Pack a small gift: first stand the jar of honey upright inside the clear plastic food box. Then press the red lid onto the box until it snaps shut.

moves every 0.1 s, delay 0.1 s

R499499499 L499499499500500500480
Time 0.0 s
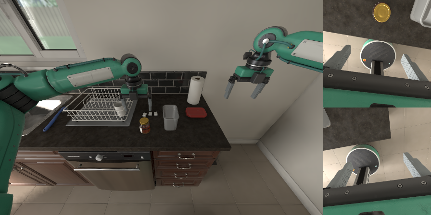C538 R590568350500600500600500500110e646528278 L473591352500600499600500501110e389545313

L499504502502503500500
L498511506504508500500
L497520512507514499500
L496528518510520498500
L497533521512523497500
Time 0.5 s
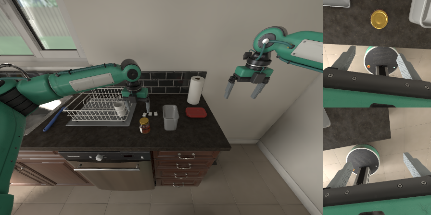C538 R590568350500600500600500500110e646528278 L472599358502600509598500480090e387550312

L497533521512523496500
L498527517510519497500e491517496
L499519512507514497500
L499510506505508498500
L499504501
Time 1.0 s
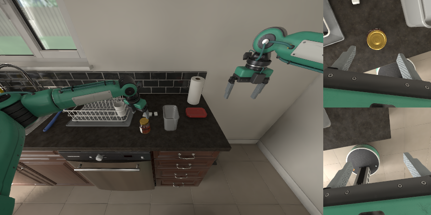C538 R590569350500600500600500500110e646528278 L471613366512597522587500451090e382559310

hold
L500499499
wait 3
L499498498
hold
hold
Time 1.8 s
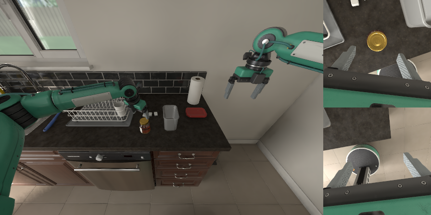C538 R590569350500600500600500500110e646528278 L471613366513597523587500451090e382559310

L499500499
L500507501
L501515503
L503524505
L504531507
L504530506
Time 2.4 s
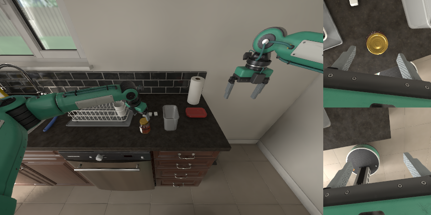C538 R590569350500600500600500500110e646528278 L472621368513597523587500451090e384565311

L503525505500500499500e508511505
L502520503
L501514502
L500507501
L500502500
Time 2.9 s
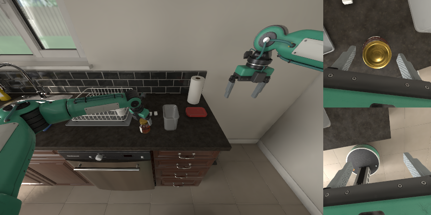C538 R590568350500600500600500500110e646527277 L474632371513597522587499451090e386568313

hold
hold
L499499499500500500460
L499499499500500500460
L499499499500500500460
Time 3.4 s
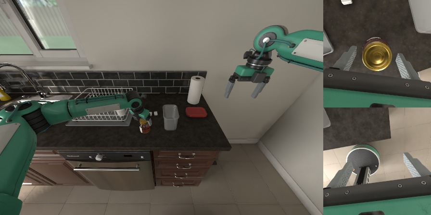C538 R590568350500600500600500500110e646527278 L474633371513597522587500451065e386568313

L499499499500500500480
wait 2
L499497498
L499489497
L498478496
L498465495
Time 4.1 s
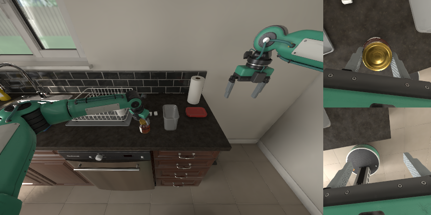C538 R590568350500600500600500500110e646527277 L474630371513597522587499451058e386567312

L497454493e497480498
L501448494e501474500
L506449497500501500500
L514456501500504500500
L520462505500509500500
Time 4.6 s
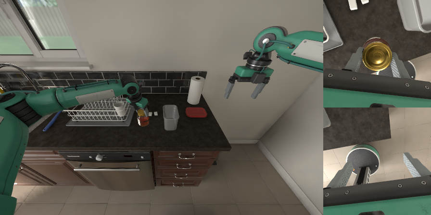C538 R590568350500600500600500500110e646528278 L475607369513597522586499450058e387555313

L524472508501515500500
L527480509501521500500
L530486511500523500500e529496514
L533490513500523500500e533498515
L537493515501523500500e537502515
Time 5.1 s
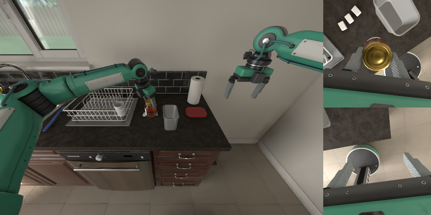C538 R590568350500600500600500500110e646527277 L490595375520597515564499423058e401552320

L539496516501523500500e542503515
L538497516501522500500e545503514
L535497515501521499500e544504512
L525498511500516499500e534504507
L515498506500510500500
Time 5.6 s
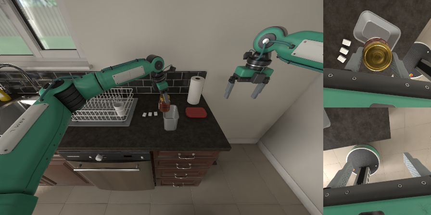C538 R589569350500600500600500500110e646528277 L510595384525597506527499404058e423554327

L506497502501505500500
hold
hold
L499498498
hold
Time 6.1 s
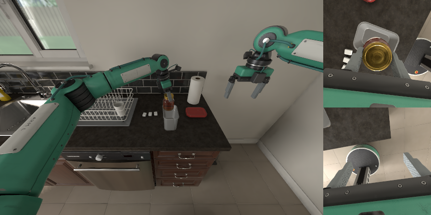C538 R589568350500600500600500500110e646527277 L513595386525597505521500402058e426554327

hold
hold
hold
L502501499500497500500
L506507500500494500500
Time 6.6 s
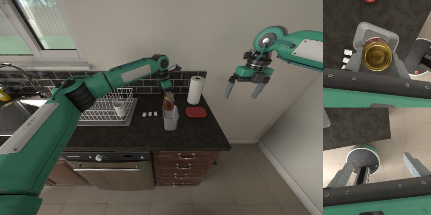C538 R589568350500600500600500500110e646527277 L514595386525597506523500403058e426554327

L506520499500495500500
L504533499500497500500
L501541499e502521501
L499543499e501521501
L498539499e500522499
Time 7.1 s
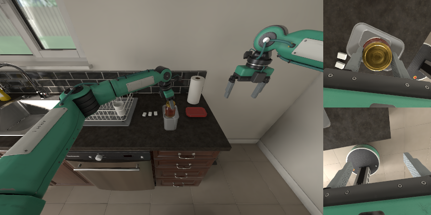C538 R589568350500600500600500500110e646527277 L517614387525597507528500404058e427563328

L499533499e502521499
L499525498e504515500
L499516498e503509500
L498509499
L498509499
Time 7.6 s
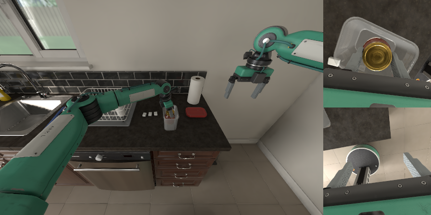C538 R589568350500600500600500500110e646527277 L517628386525597507528499404058e427570328

L498508499
L499507498
L499503498
hold
hold
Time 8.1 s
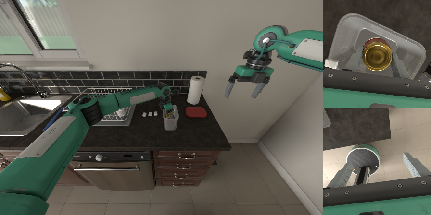C538 R589568350500600500600500500110e646527277 L517632387525597507528500404058e427572328

hold
L499498499500500500500
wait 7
R496505505501504500500 L499499499500500500518
R492513513501510500500 L499498498
R488522522501516499500 L497491498
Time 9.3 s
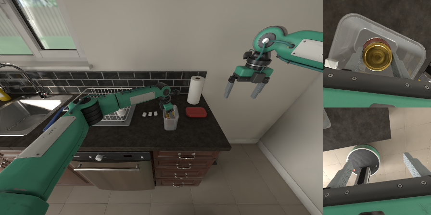C538 R588570352500600500600500496110e644528280 L517632387525597507528500404076e427572328

R485529529502520499500 L494483498
R483532533503522500500 L490470497
R483533533504523499500e478502529 L486459496
R483534533503524499500e475502530 L478458494
R483533533503524499500 L467463493
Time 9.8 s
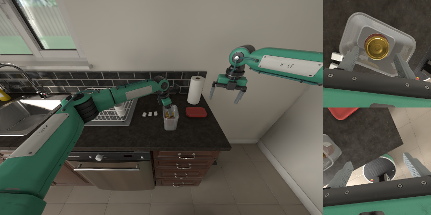C538 R580587369503600504590499457110e634529294 L512617386525597507528500404076e420564327

R483533534503523498500 L458473494e465488491
R483534535503523498500 L453482494e461491488
R483534535503524498500 L451486493500500500500e462494487
R484534533503524498500 L451488493e461498484
R485533533502524498500 L450488493e463499483
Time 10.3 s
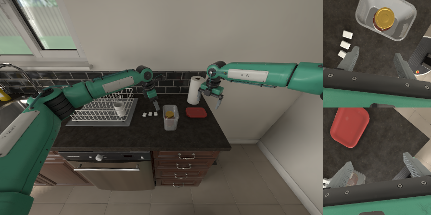C538 R572607388508600505562499422110e617534311 L488605382525597507528500404076e399559319

R485532534502523498500 L451487493e467497483
R484534533502523497500 L451488492
R484533533502524497500 L451487493
R485532532502523498500 L453488493
R487530530502520498500 L458490493
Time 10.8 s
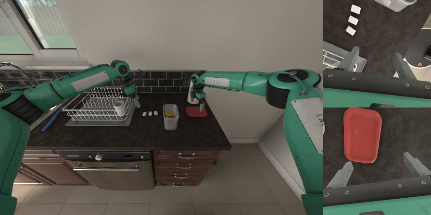C538 R564625407515599502522499402110e593549325 L462598379525597507528500404076e381558308

R490522522501516498500 L468492495e483496486
R493514514501511498500 L479494496e490498492
R498506506501505499500 L491495497e497501498
L499498498e501501501
R502500498 Le503500502
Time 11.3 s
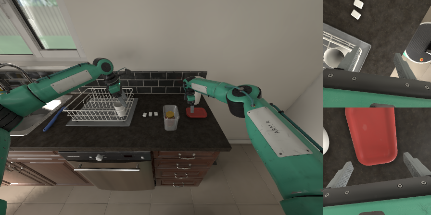C538 R559635416518598500501499400110e579560329 L449597377525597507528500404076e375558303

hold
hold
hold
hold
R501498497
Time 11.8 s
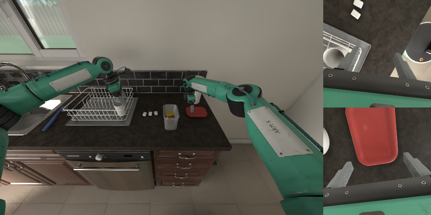C538 R559634416518598500501500400110e579559329 L449595377525597507528500404076e375557303

R502498496 L503499499
R502498496
hold
hold
hold
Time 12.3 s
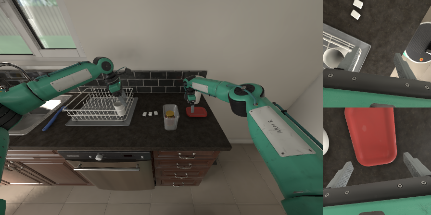C538 R560634415518598500501500400110e580558329 L449595377525597507528500404076e375557303

R506504497503500500500
R511509497506501501500
R515512497509501501500
R515515496509501501500
R511516496506500501500
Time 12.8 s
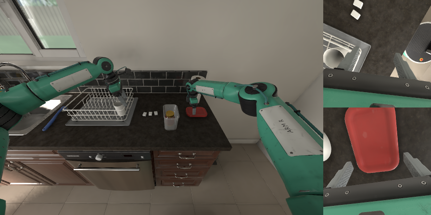C538 R565639415517598511500511401110e591556326 L449595377525597507528500404076e375557303

R505514498502500500500
R502508503500501500500
R500503506499502500500
R501501505497501500500
R501501501495500500500
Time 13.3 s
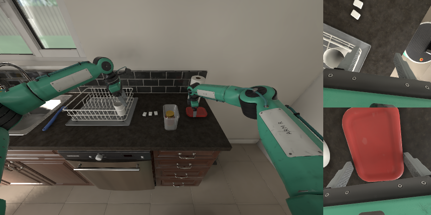C538 R567644417517598510498511401110e588561327 L449595377525597507528500404076e375557303

R501505499493500500500
R501507499492500500500
R500508498494500500500
R500509498
R500507497
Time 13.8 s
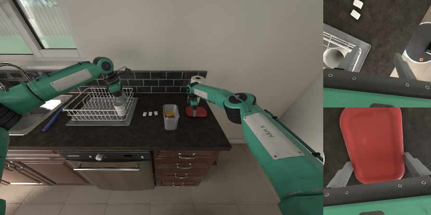C538 R567647417517599500498500400110e578569329 L449595377525597507528500404076e375557303

hold
hold
hold
R501498498
hold
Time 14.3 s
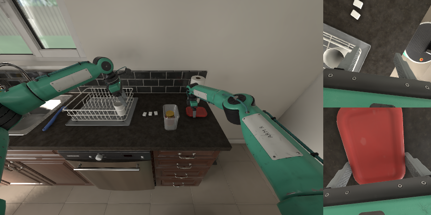C538 R567648417517599500498500400110e578569329 L449595377525597507528500404076e375557303

R501499498500500500486
hold
hold
hold
R500494497
R500484497
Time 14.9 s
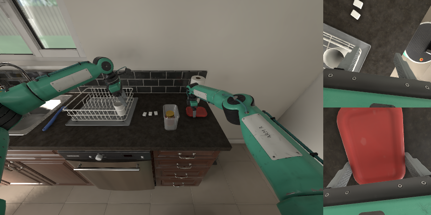C538 R567648417517599500498500400109e578568329 L449595377525597507528500404076e375557303

R501471497
R500459497
R497452495e501472499
R494450492
R489453488500499500500
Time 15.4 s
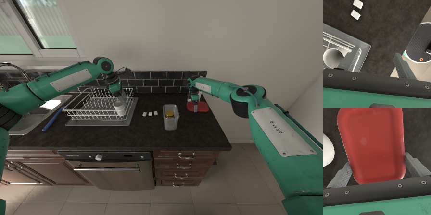C538 R565629416517599500498500400109e583554328 L449596377525597507528500404076e375557303

R484458484499497500500
R482465483499490500500
R482475484500480500500
R482483484500473500500
R481487484500472501500
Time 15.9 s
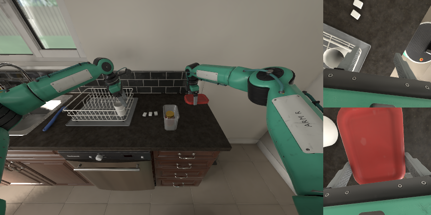C538 R556610409517598504520500402109e590540324 L449596377525597507528500404076e375557303

R479489483500472501500
R477491481500472500500
R474492479500472500500e502491497
R473495477499472500500e501492497
R472496476499472500500
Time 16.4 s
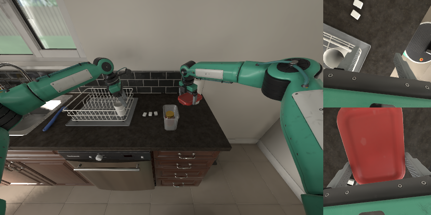C538 R543606399512598512568500427109e595533321 L449596377525597507528500404076e375557303

R471497476500472500500
R471498476500472501500
R470498476500472501500
R471498476500473500500
R472497477500474500500
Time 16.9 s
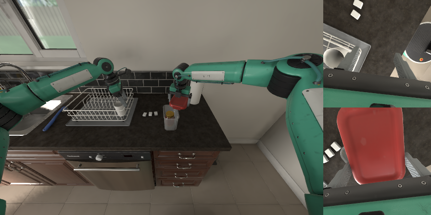C538 R527605387504599517596500473109e596532320 L449596377525597507528500404076e375557303

R477498480500478500500e495500502
R484498485500484500500e495500502
R491499491500491500500e495501502
R497499496
R500499498500499501500
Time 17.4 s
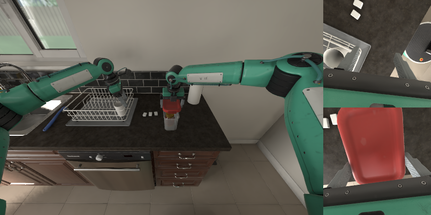C538 R517604379500599517600500503109e595531320 L449596377525597507528500404076e375557303

hold
hold
hold
R501499499
R501499500
hold
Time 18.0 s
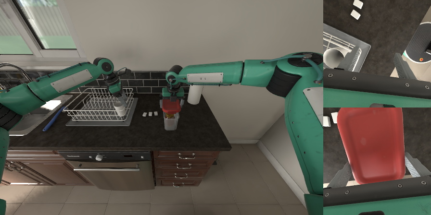C538 R517604379499599517600501504109e595532320 L449596377525597507528500404076e375557303

hold
hold
R502504499502500501500
R504510499505500503500
R506515500508500506500
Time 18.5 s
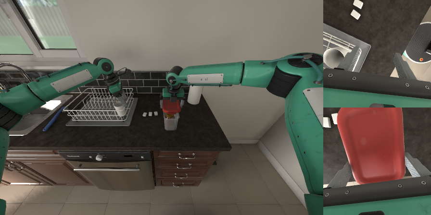C538 R518607379497598520600502504109e597533320 L449596377525597507528500404076e375557303

R507518500509499507500
R505517498506499506500
R503514498504500503500
R502513499502500501500
R500512499
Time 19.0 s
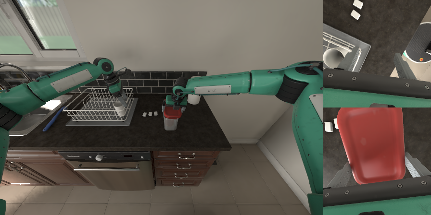C538 R520616380489595530599510505109e604537319 L449596377525597507528500404076e375557303

R500508503499500500500
R499503506498500500500
R498502505494500500500
R498504503491500500500
R496504503492500500500
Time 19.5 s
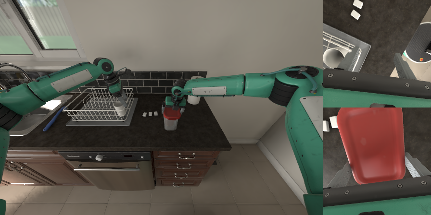C538 R519619382489597521599510504109e601541321 L449596377525597507528500404076e375557304

R494503502495500499500
R495504501498500494500
R496504500500500490500
R497501500501500493500e482495504
hold
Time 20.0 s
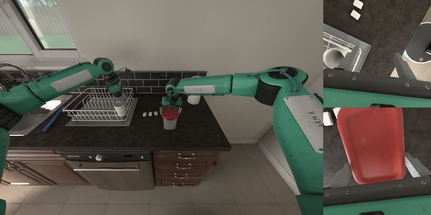C538 R517622383499599517600500504109e592541324 L449596377525597507528500404076e375557303

R501499499
hold
hold
R501502498
R501504498
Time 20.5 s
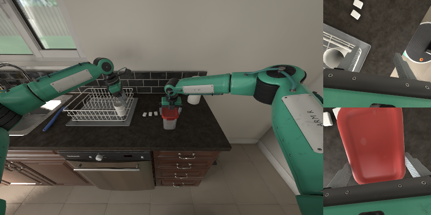C538 R516622383499599517600500504109e591541324 L449596377525597507528500404076e375557303

R501507499
R501512499
R501516499
R501520499
R501520499
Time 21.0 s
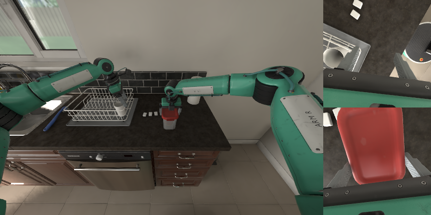C537 R516623384499598518600500504109e591542326 L449596378525597507528500404076e375557305

hold
R501520498
hold
R501518498
R501510498
R501501498498500500510
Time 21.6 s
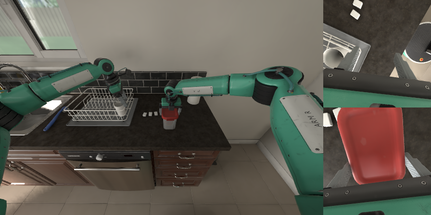C537 R516623384499598519600500504109e591542325 L449596378525597507528500404076e375557305

R501499498
R501496498
R501488497
R501480497
R501470498
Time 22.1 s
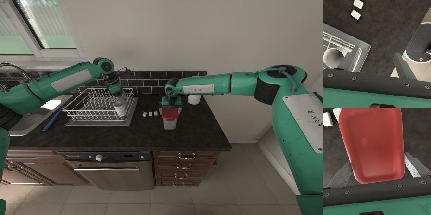C538 R516619383499599517600500504110e592540324 L449596377525597507528500404076e375557303

R502462496e500481495
R504459489
R507460480
R509466474
R509473472
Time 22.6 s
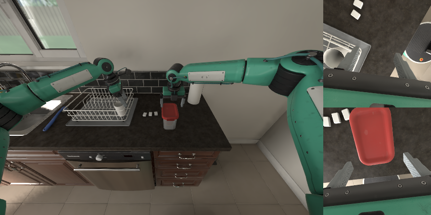C538 R519599376499598517600500504110e598528318 L449596377525597507528500404076e375557303

R508481477
R506487485
R503494493
R501498497
hold
